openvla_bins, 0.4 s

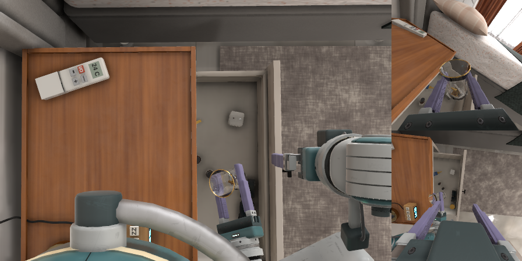R 171 44 560, 0 3 100, 100 -1 0, 80. L 68 92 764, -17 -91 39, 78 -36 -51, 44. Camera 1358, 0 -3 -100

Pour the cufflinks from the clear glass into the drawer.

128 128 128 128 128 128 255 145 159 172 134 186 106 124
